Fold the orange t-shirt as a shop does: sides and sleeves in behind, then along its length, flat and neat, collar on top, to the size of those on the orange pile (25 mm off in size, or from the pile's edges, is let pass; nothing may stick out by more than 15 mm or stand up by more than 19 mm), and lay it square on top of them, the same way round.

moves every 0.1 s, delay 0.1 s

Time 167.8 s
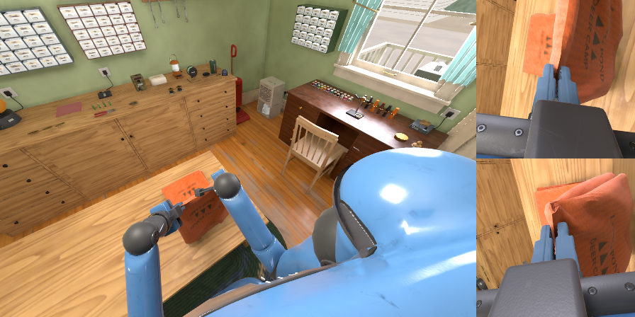C548 R481653353483579559547559435007e532657276 L444652325507571570548559435007e442658222 E471549

R497510504499500499500 L497511503499500499500
R494511507 L495511507
R491512510499500499500 L492511510499500499500
R490512513499500499500 L489512513
R489512515499500499500 L488512515499500499500
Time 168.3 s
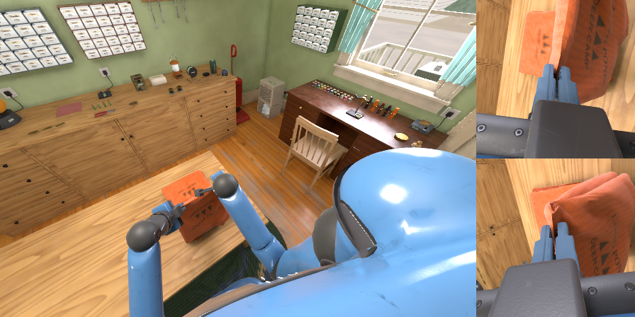C548 R479659356484580558548558434007e532657277 L443658328508572569548557434007e442658223 E471549

R489514515499500499500 L489514515498500499500
R489514515 L490515514
R489516514499500500500 L489516514
R488517514 L488517514
R487518515500500499500 L488518515500500499500
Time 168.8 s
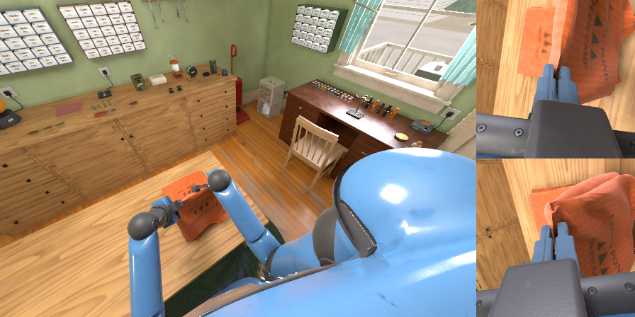C548 R474666363484581556549556433007e528657281 L437665335509574567549556433007e441657228 E471549

R487519515 L487519515499500499500
R487519515499500500500 L487520516
R487519516 L488520516
R488519516 L488520515499500500500
R488519515500500499500 L488519515
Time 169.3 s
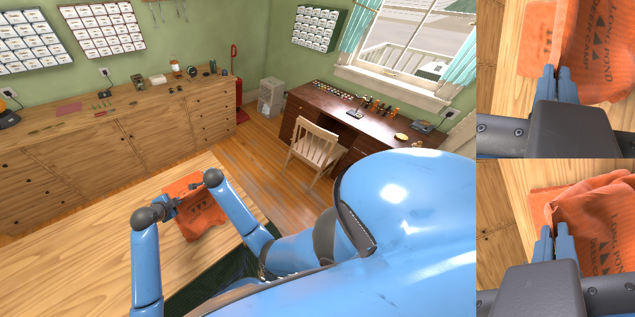C548 R468675371485582555549554432007e524655286 L432674343510574567550554432007e440657233 E471549

R488518514499500499500 L488518515
R487518514 L488518514499500499500
R488518515 L488518514
R488518515499500499500 L488518515
R489517514 L489518514
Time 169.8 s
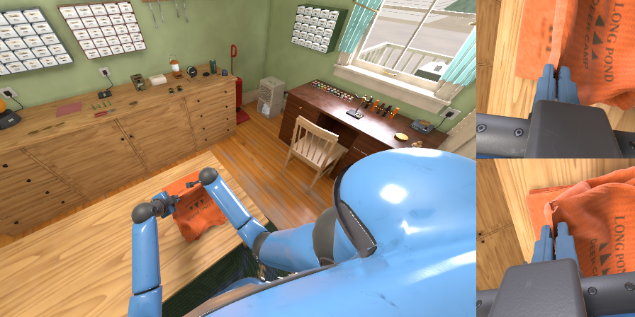C548 R462685379486583554550553432007e519653292 L426684351510575565550553431007e437655240 E471549

R489517513 L489517513499500499500
R489516512 L490516512
R490515512499500500500 L490515512
R491514512499500499500 L491515511499500500500
R491514511 L491514511
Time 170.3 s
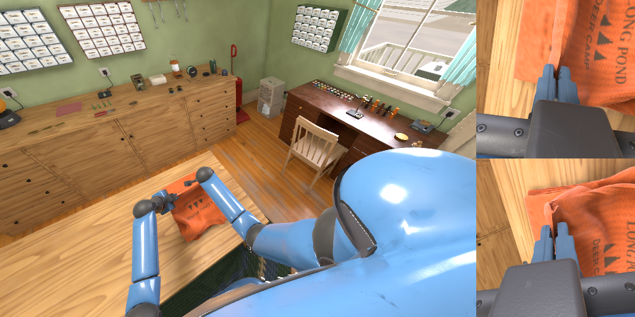C548 R457693386487584553550552431007e514651298 L421692358511575565550552431007e434653247 E471549

R491514510 L492514510
R491512510 L492512510
R493511509499500500500 L493511509499500499500
R493510508 L493510508
R494510507 L494510507
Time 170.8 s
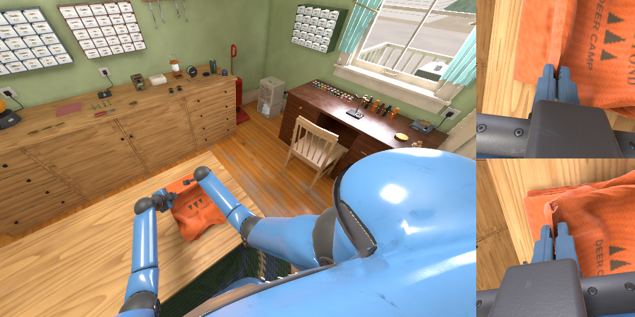C548 R453699391487584552551551430007e510647303 L417698363512576564551551430007e432651253 E471549

R494508506500500499500 L495509506
R496505504
R497504502 L498504502
hold
hold
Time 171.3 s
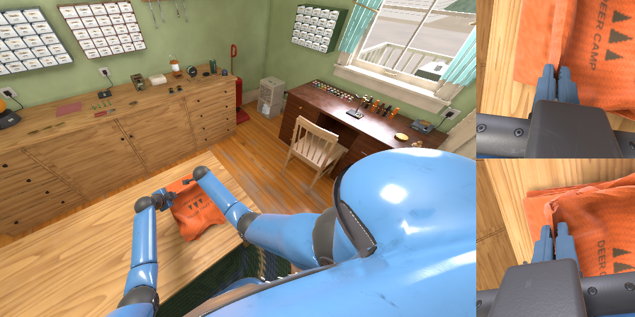C548 R452701393488585552551550430007e508646305 L415700365512576564551550430007e431650255 E471549

hold
hold
R497503502
R496503502 L498504502
R496503502
hold
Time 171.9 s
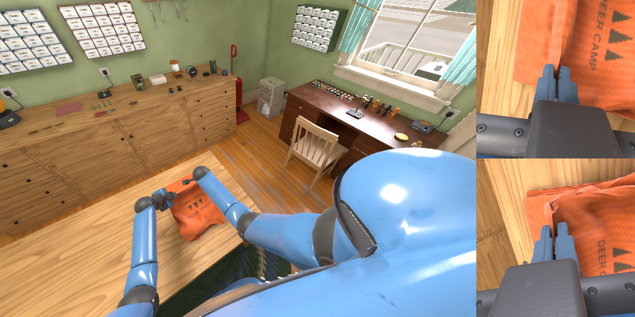C548 R451701393488585552551550430007e508646305 L415701365512576564551550430007e431650255 E471549

hold
L498503502
L498503501
R498503501 L499503500 B501500500
R499503499 L500503499 B503500500
R500503498 L501503499 B504501500
R501503498 L501503498 B505501500
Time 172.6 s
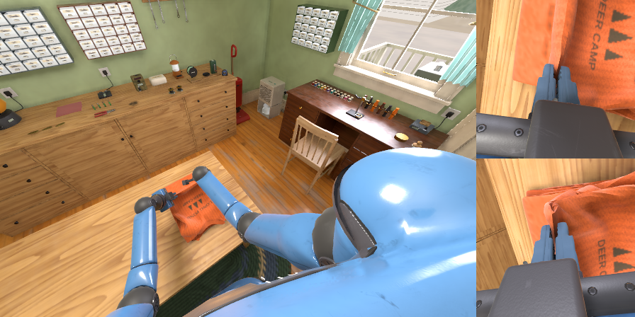C548 R451701393488584552551550430007e508646305 L415701365512576564551550430007e431650255 E471549

R501503496 L502503496 B507500500
R502503495 L503503495 B509500500
R503503494 L504503494 B510501500
R504504493 L504503493 B510501500
R504503492 L504503493 B511501500
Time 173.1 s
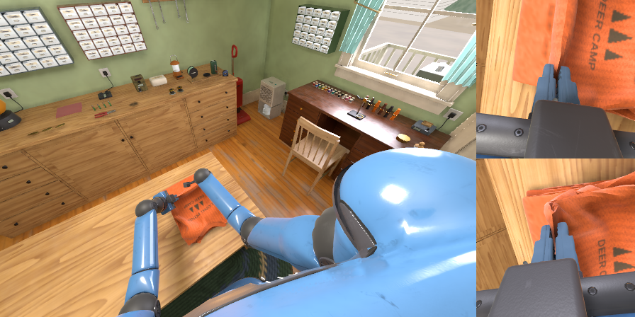C548 R454701389488584552551550430007e511648302 L418701361512576564551550430007e432652251 E471549

R505502491 L505503491 B513501500
R505502491 L505503490 B514501500
R505504490 L506504490 B514501500
R506503490 L507503490 B515501500
R507503489 L508503489 B515501500
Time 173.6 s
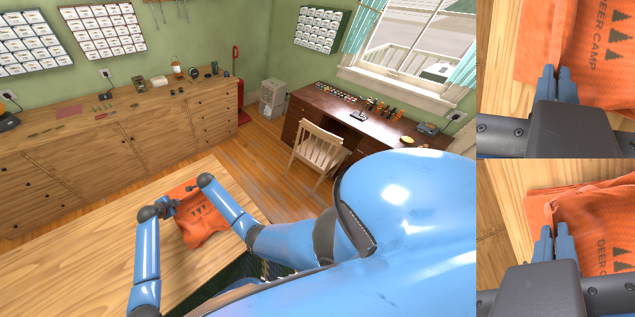C548 R457701383488584552551550430007e515651296 L421701355512576564551551430007e435654245 E471549

R507503488 L508502489 B516502500
R508503488 L507502488 B516502500
R507502488 L507503488 B516501500
R506502489 L507503489 B516501500
R507503489 L508503488 B516501500
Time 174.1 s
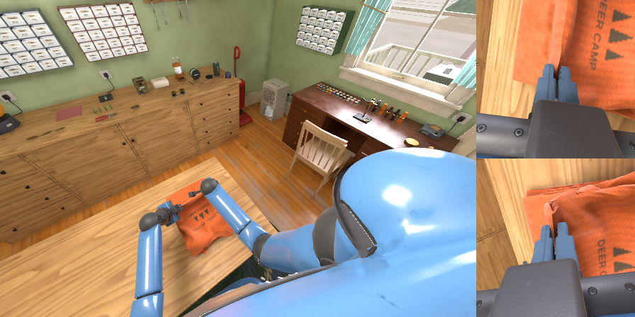C548 R462701376488584552551550430007e521654290 L426701348512576564551550430007e438656237 E471549

R508503488 L508503488 B517501500
R508502488 L508502488 B516501500
R507502488 L508502489 B515502500
R507502488 L508502488 B514502500
R507501489 L507501488 B513501500
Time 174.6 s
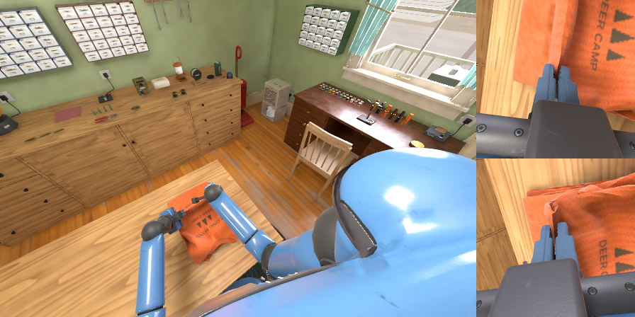C548 R468702367488585552551550430007e528657280 L432701339512576563551550430007e442657226 E471549

R507502490 L507501490 B512501500
R507502491 L507502492 B511501500
R506502492 L506502492 B510501500
R504502493 L505501493 B509500500
R503501494 L504501494 B508500500
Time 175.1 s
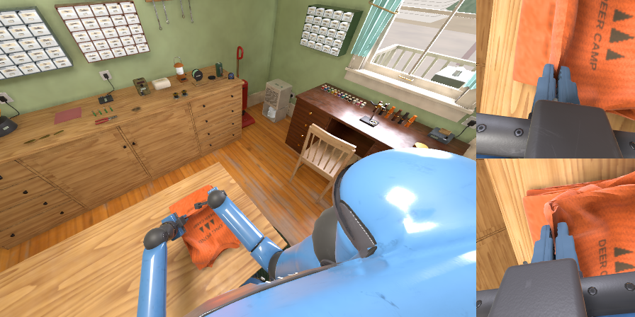C548 R472702361488585552551550430007e534658274 L436701333512576563551550430007e444658219 E471549

R503501496 L503502495 B507501500
R503502497 L503501497 B505501500
R502502497 L502501498 B503500500
L501502499 B502500500
hold
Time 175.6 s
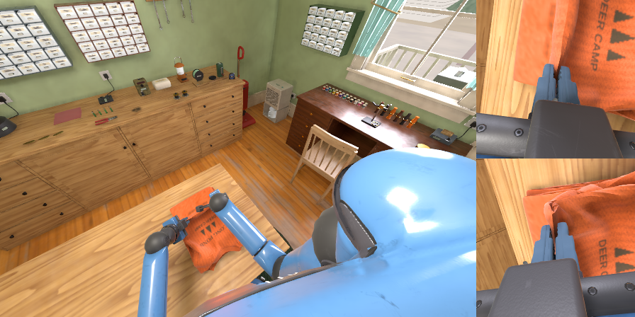C549 R474702357488585552551550430007e537658271 L438701329512576564551550430007e445658215 E471549

hold
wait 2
R500501501 L500501501
Re503505497 Le501505495
Re503509497 Le501509495
Re502510498 Le501510496
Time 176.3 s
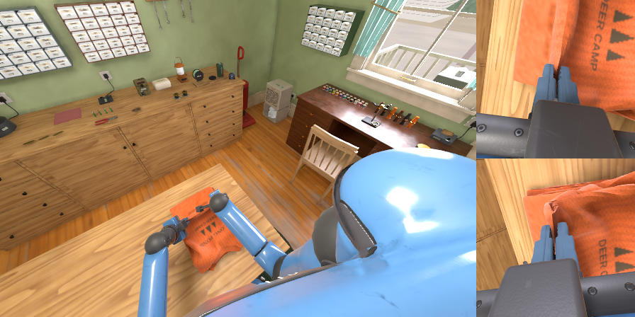C548 R474701357488584552551550430007e536658271 L438700329512576564551550430007e445658215 E471549

Re502511498 Le501511496
Re502513498 L499501502e501513497
Re501515499 Le500515497
Re501516499 Le500516497
Re500517500 L500501501e500517498
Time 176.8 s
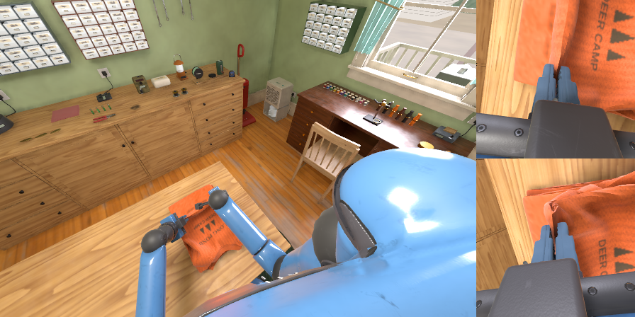C548 R474694357488584552551550430007e536658272 L438693329512576564551550430007e445658215 E471549

Re499519501 Le500519499
R499501501e499520501 Le500520500
Re498520502 Le500520501
Re498520502 Le500520502
Re497520503 Le500520503
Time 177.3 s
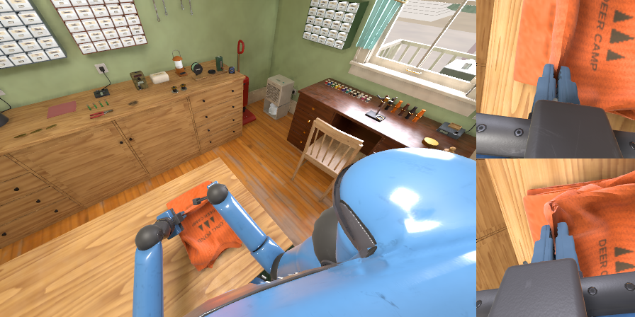C548 R474683357488584552551550430007e534658273 L438683329512576564551550430007e445658217 E471549

Re497520503 Le499520503
Re496520504 Le499520504
Re496520504 Le499520505
R500502502e495519505 Le499520506
Re494519505 Le499520506
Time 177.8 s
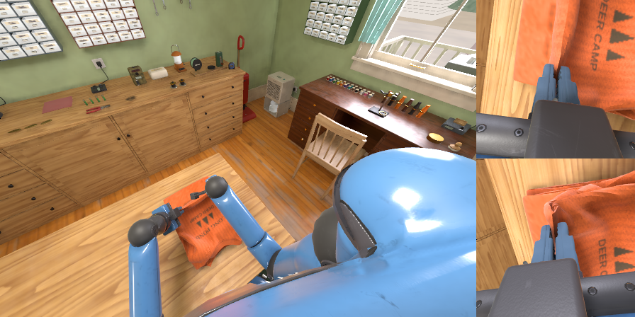C548 R474672357488584552551550430007e532657276 L438671329512576564551550430007e444658220 E471549

Re494519506 Le499520507
Re493519506 Le499520508
Re493518507 Le498519509
Re493517507 Le499518509
Re494514506 Le499515508
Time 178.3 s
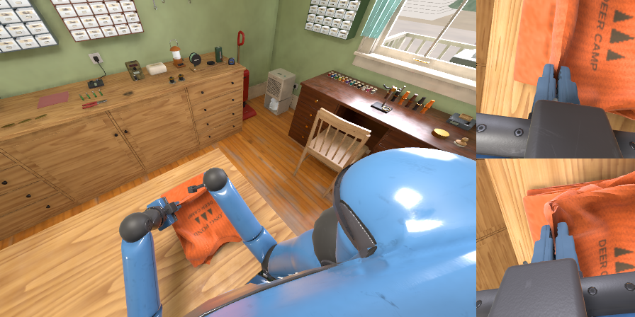C548 R474661357488584552551550430007e528656280 L438660329512576564551550430007e443657225 E471549

Re495511504 Le499512506
R500502501e496509504 L500503502e499510505
Re497507503 L500503501e500508504
R500503501 Le500506502
hold
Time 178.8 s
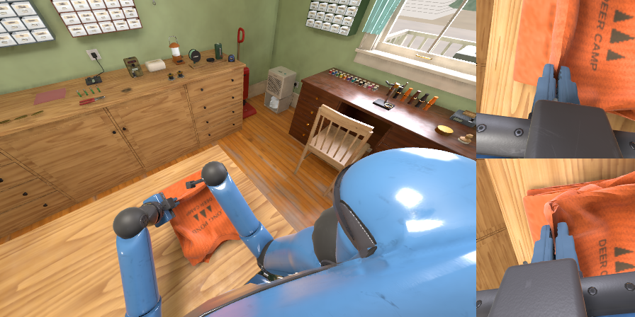C548 R474654357488584552551550430007e525655283 L439653329512576564551550430007e442657230 E471549

hold
hold
hold
R498504504499500499500 L498504504499500499500
R496505507498500499500 L495505507498500499500
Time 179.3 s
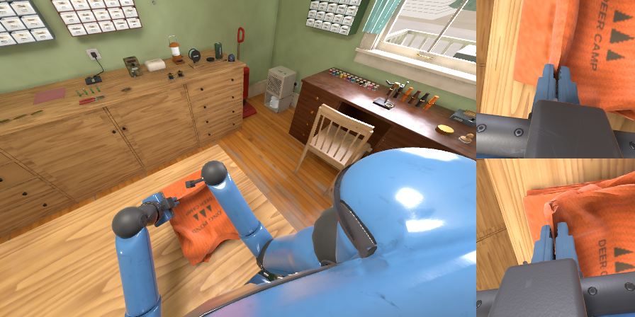C548 R474653357488585552551550430007e524655283 L438653329512576564551550430007e442657230 E471549

R494506509498500499500 L493506510498500499500
R493508511497500498500 L493508511498500498500
R492509513497500498500 L492508512497500498500
R491509513497500498500 L491509513497500498500
R490510514497500498500 L490510514496500497500
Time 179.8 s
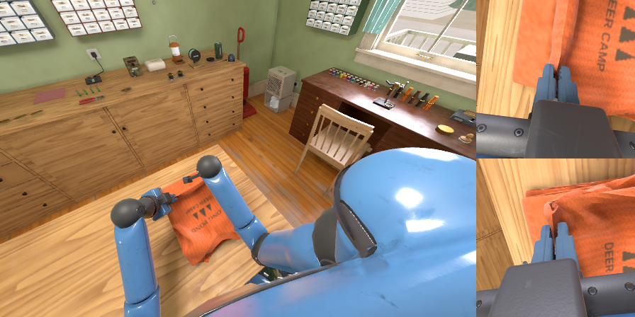C548 R471657362491587548553545428007e521654288 L435656334514579560553545428007e441656235 E471549

R489511516496500497500 L489511516496500497500
R489512517495501497500 L489512517496500497500
R488512517495501497500 L489512517495500497500
R488512517495500497500 L488512517495500497500
R488513517495499496500 L488513517495500496500
